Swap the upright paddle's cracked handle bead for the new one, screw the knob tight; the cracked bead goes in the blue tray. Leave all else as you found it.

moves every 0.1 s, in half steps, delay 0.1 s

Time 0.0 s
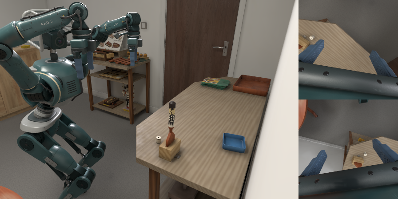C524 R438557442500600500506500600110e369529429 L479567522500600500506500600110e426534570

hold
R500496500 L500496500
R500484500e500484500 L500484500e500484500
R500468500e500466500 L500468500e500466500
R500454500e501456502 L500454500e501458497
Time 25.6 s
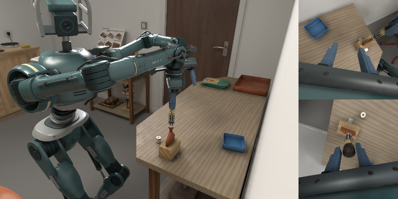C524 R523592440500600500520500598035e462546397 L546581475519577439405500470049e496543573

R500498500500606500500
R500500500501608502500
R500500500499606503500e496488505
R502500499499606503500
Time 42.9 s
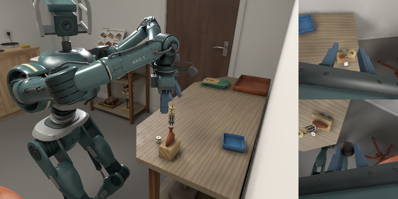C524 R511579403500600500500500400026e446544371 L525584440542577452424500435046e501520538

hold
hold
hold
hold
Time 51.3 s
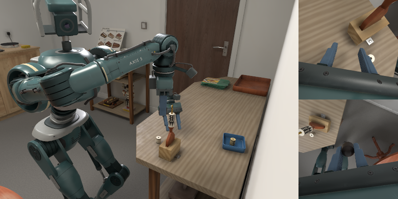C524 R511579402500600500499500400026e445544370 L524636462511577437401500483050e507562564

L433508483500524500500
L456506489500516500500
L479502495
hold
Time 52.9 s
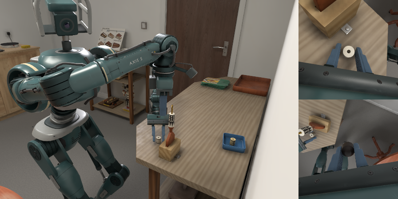C524 R511579402500600500499500400026e445544370 L511648459500577436400500499034e509570560

hold
hold
hold
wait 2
L500480500500500500490
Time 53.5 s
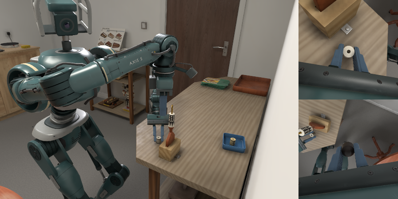C524 R511579402500600500499500400026e445544370 L511648459500577436400500499023e509570560

L500456500500498500500e497476511
L503428496500492500500e492464515
L506408495500484500500e489462522
L509400491500476500500e490466519
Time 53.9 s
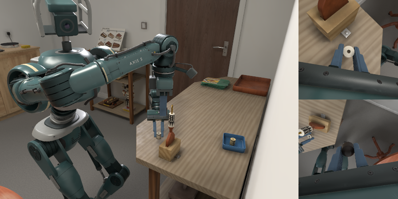C524 R511579402500600500499500400026e445545371 L511636458503577436400500495023e507563563

L511402490500468500500e494468505
L512406489500466500500e497468499
L512408489497464499500e499464494
L512410489497464499500
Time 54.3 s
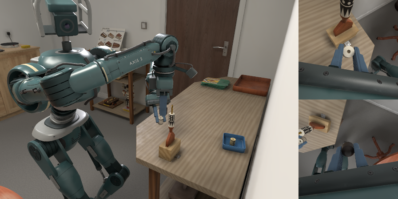C524 R511579402500600500499500400026e445545371 L514615456518577439404500472023e506556563

L512408489500464500500
L512410489501464502500
L513412486500464500500e504446464
L520420474500468500500e505442450
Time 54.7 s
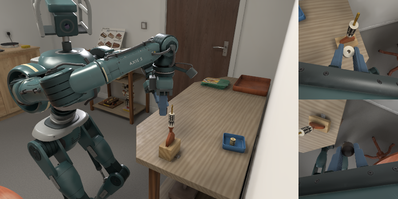C524 R511579402500600500499500400026e445545371 L517595454534577446416500446023e507545557

L529432456500472500500
L540464434500484500500
L545494422499494498500
L535508434
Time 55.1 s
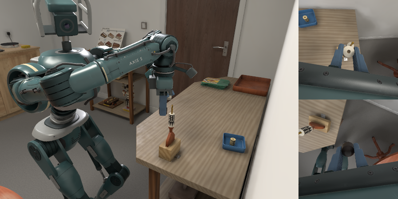C524 R511579402500600500499500400026e445545371 L524583443543577453426500433023e511538541

L522506457
L512502480
hold
L500502500
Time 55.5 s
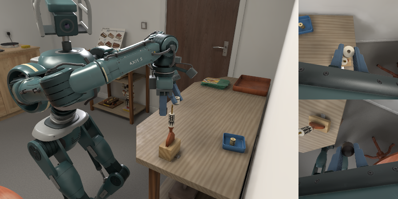C524 R511579402500600500499500400026e445545371 L528584434543577452426500433023e512539536

hold
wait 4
L501500502
hold
hold
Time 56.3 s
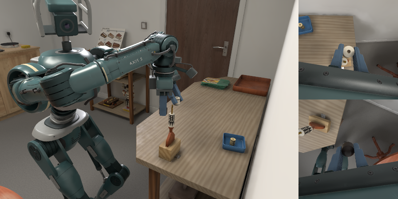C524 R511579402500600500499500400026e445545371 L528584435543576452426500433023e512539536

hold
L488502511
L479506520e494494519
L482508518
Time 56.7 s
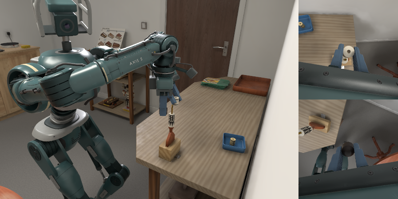C524 R511579402500600500499500400026e445545371 L526585437543576452426500433023e511538538

L488510511
L494514505
L499514503
L500508500
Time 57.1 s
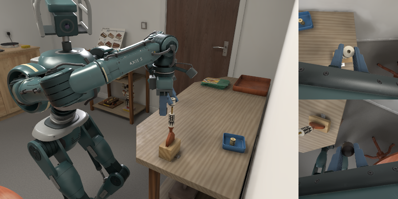C524 R511579402500600500499500400026e445545371 L524588439543576452426500433023e511539539

hold
hold
hold
L500512500
L500524500
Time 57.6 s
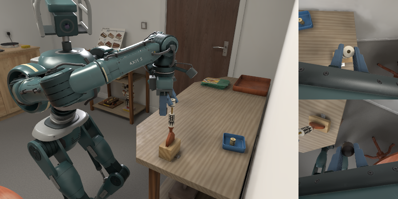C524 R511579402500600500499500400026e445545371 L524588438543576452426500433023e512540539

L500534500
L500534500
L500528500
L500518500
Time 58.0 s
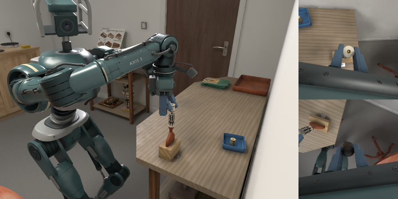C524 R511579402500600500499500400026e445545371 L524595439543577452426500433023e513543538

L500508500
hold
hold
hold
L500502500500500500517
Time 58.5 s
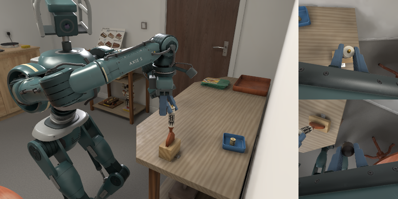C524 R511579402500600500499500400026e445545371 L524597439543576452426500433023e513544538

hold
hold
hold
hold
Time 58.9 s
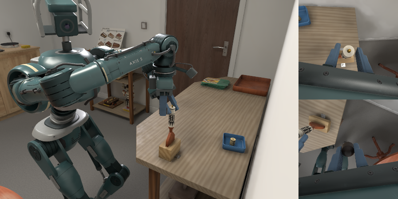C524 R511579402500600500499500400026e445545371 L524597439543576452426500433040e513544538

hold
L500490500
L500470500
R502500508 L506450508500502500500e489476517
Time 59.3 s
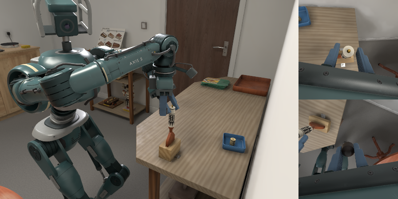C524 R511579402500600500499500400026e445545371 L524594439543576452426500433040e513543538

R506500524500496500500 L515434524500508500500e482474539
R514498549500490500500 L527442547501516502500
R522498572500484500500 L542470571501524502500
R528500587500480500500e540492558 L553492588500530500500
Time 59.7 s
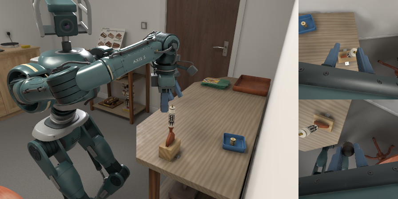C524 R514578412500600500506500400026e450544377 L530583448537577448419500442040e508542552

R529500593500480500500e542490568 L554496591500532500500
R529498593500480500500e538492573 L551494589500530500500
R528498589500480500500e535496576 L549494585500530500500
R523500574500484500500e524498564 L542498573502526499500
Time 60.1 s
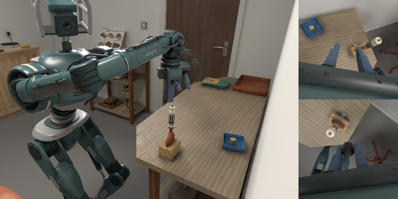C524 R520578432499600500521500402026e459543393 L542582468524576440408499462040e501551570

R516500552501490497500 L531498551502518499500
R509500529501494497500 L518498529502512499500
hold
L501500502500500500500
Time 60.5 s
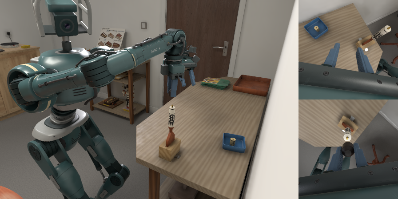C524 R522578440500600500527500404026e461542400 L546581476519577438404500471040e499554573

hold
hold
hold
R503520501501496502500
R505538502501490502500
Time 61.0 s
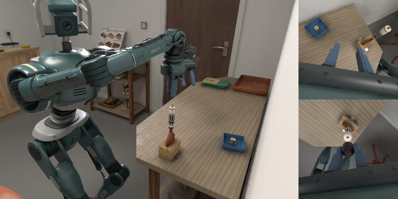C524 R522579440500600500527500404026e462543399 L546581476519577438404500471040e499554574

R505544502500490500500
R503542501499494498500
R500530500
R501520502
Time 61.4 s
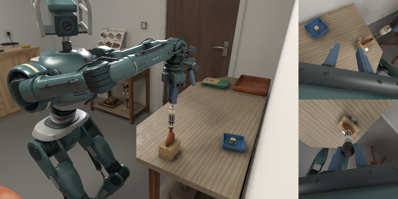C524 R523588440500600500533500406026e462548398 L546581476519577439404500471040e499554574

R501514502
R500512500
hold
hold
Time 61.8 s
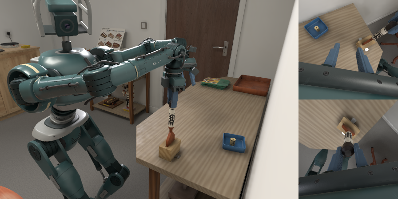C524 R523591440500600500533500405026e463549397 L546581476519577439404500471040e499554574

R500502500501544502500e497494499
R499502503501588502500
R499502503499604503500
R501502502499606503500e497492504
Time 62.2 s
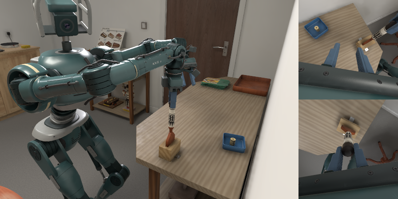C524 R523591440500600500491500400026e462548398 L546581476519577439404500471040e499554574

R501502502501606502500
R501502502501606502500
R501502502499606503500e497492504
R501502502499604503500
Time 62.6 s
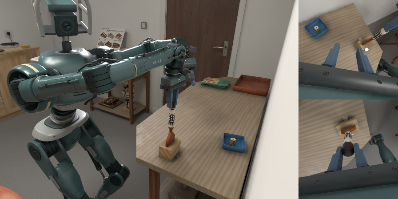C524 R523591441500600500422500438026e462546398 L546581476519577439404500471040e499554574

R500502500498604501500
R500502500499606503500
R502502499499606503500e498490505
R502502499499606503500
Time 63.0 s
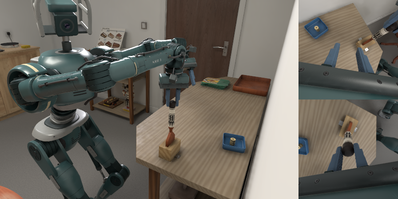C524 R524591441500600500401500513026e462545399 L546581476519577439404500471040e499554574

R502502499499606503500
R500502500499606503500e497492504
R499502498501604502500
R499502498501604502500
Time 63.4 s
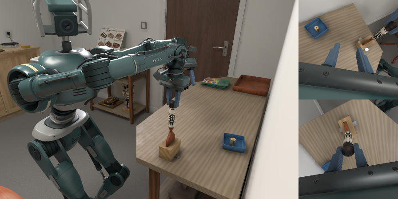C524 R524591441500600500440500580026e461543399 L546581476519577439404500471040e499554574

R499502498501606502500e499490503
R500502500501606502500
R500502500501604502500
R500502500501604502500e497488504
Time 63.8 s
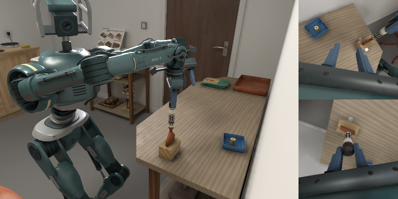C524 R524591440500600500516500599026e461541399 L546581476519577439404500471040e499554574

R499502498501606502500
R499502498501606502500
R499502498501606502500e497488504
R499502498501606502500
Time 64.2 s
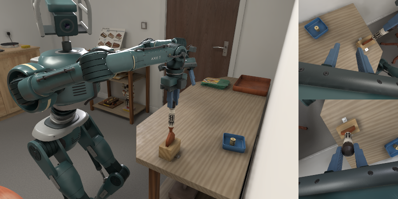C524 R524591440500600500582500557026e460538400 L546581476519577439404500471040e499554574

R498502501499604503500
R498502501499604503500e495484507
R498502501499606503500
R498502501499598503500
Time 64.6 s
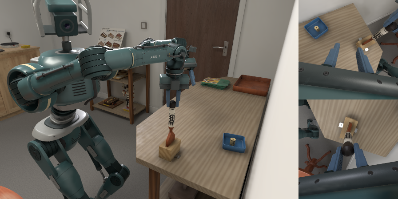C524 R524591440500600500598500480026e459535401 L546581475519577438404500471040e499554573

R498502501498560501500
R498502501500522500500
hold
hold
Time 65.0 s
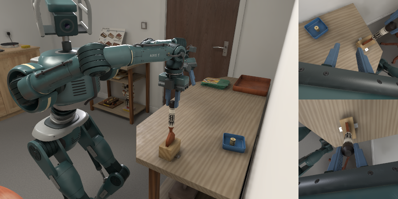C524 R523591440501600500584500445026e459534401 L546581476519577439404500471040e499554574

R500502500501482502510
R500502500501460502509e501504502
R500502500500432500500
R500498500499410498500
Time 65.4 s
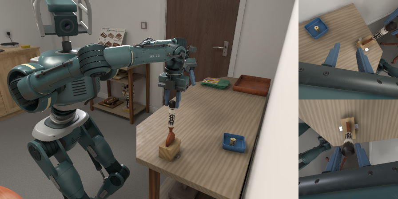C524 R523592440500600500593500464035e459535401 L546582476519577439404500470040e499554574

R500500500502400499500e503510494
R500500500502396499500
R502500499500396500500
R500500500500398500500
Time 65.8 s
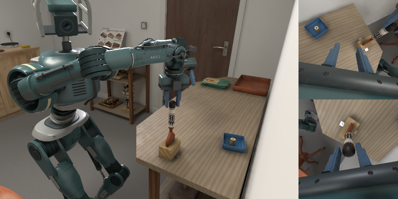C524 R523591440500600500592500539035e460539400 L546581476519577439404500471040e499554574

R500500500502398499500e503510496
R500500500501396497500
R500498500501396497500
R500500500500396500500e502508499
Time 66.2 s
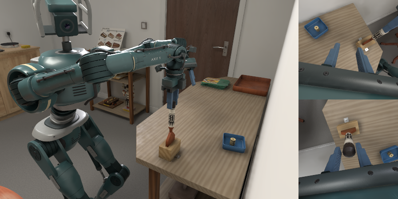C524 R523591440500600500538500593035e461541398 L546581476519577439404500471040e499554574

R500502500500396500500
R501500502499396498500
R500500500501398497500
R500500500502398499500e502506499
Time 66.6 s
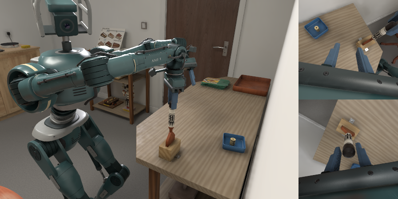C524 R523591440500600500461500592035e461544398 L546581476519577439404500471040e499554574

R500500500500396500500
R501500502499396498500
R500500500501398497500e504506498
R500500500502398499500
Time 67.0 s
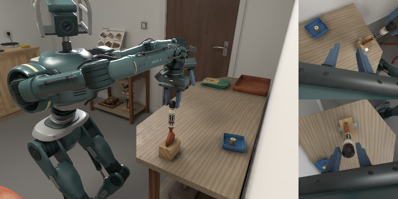C524 R523591440500600500407500537035e462545398 L546581476519577439404500470040e499554574

R500500500500396500500
R500500500499396498500e503504501
R500500500501396497500
R500500500502398499500
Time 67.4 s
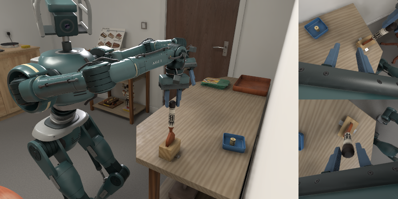C524 R524591440500600500408500460035e462547398 L546581476519577438404500471040e499554573

R500500500500398500500e501504502
R501500502499400498500
R501500502501424497500
R500500500500454500485
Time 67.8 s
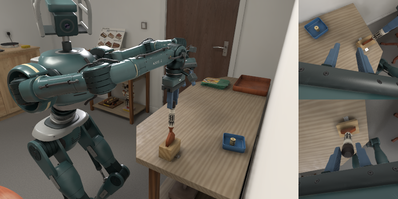C524 R524591441500600500460500408035e463548398 L546581476519577439404500471040e499554574

R499500498500492500500
R500500500500528500500
R500500500501566502500e498492501
R500500500501596502500
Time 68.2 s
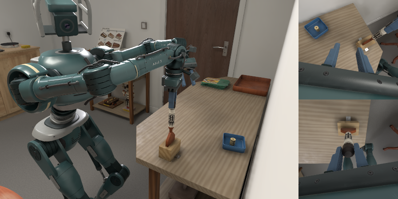C524 R524591440500600500456500410027e462548398 L546581476519577439404500471040e499554574

R500500500498608501500
R500500500498608501490e499490503
R500500500499608503500
R500500500499608503500
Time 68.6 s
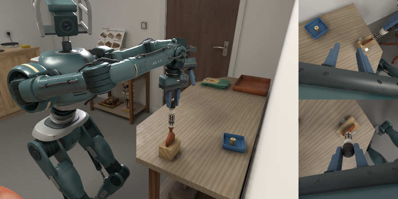C524 R524591440500600500405500469027e462546398 L546581476519577438404500471040e499554574

R500500500499608503500e497490504
R498500501499608503500
R498500501499610503500
R498500501499610503500e497490504
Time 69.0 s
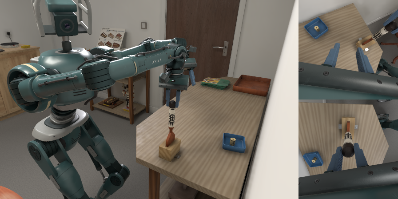C524 R524591440500600500413500549027e462545398 L546581476519577439404500471040e499554574

R500500500501608502500
R500500500501608502500
R500500500501608502500e497488504
R498500501501610502500
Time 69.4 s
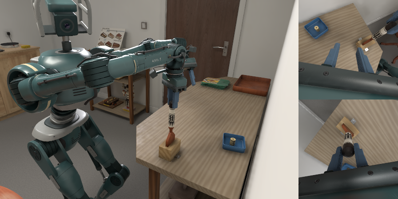C524 R524591440500600500477500597027e461542399 L546581476519577439404500471040e499554574

R498500501501610502500
R500500500501608502500e497488504
R500500500501608502500
R500500500501608502500
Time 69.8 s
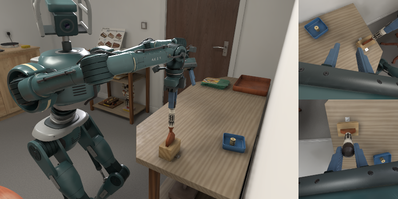C524 R524591440500600500556500583027e460540400 L546581476519577439404500471040e499554574

R500500500501608502500e497486506
R500500500499608503500
R500500500499608503500
R500502500498610501500e497486506
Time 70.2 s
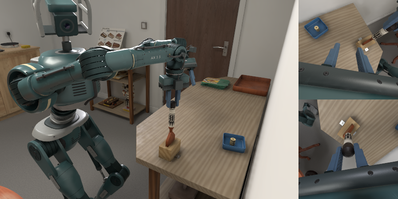C524 R524591440500600500599500515027e460537401 L546581476519577439404500471040e499554574

R497502499499610503500
R498502501499600503500
R500500500499562503500
R500500500501522502500
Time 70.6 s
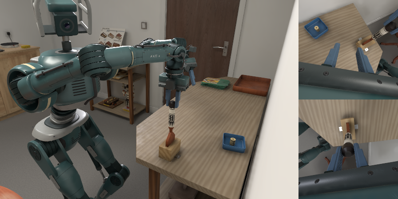C524 R524591440500600500582500443027e459535402 L546581476519577439404500471040e499554574

hold
hold
R498500501500484500510e499496503
R498500501500462500508
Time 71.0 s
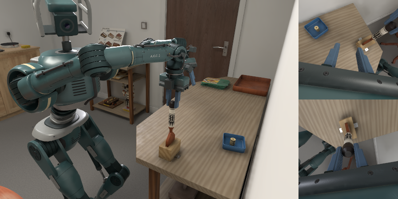C524 R524591440500600500580500440027e459535402 L546581476519577439404500471040e499554574

R500500500500434500500
R502502499500408500500
R500500500502398499500e504512495
R500500500502396499500
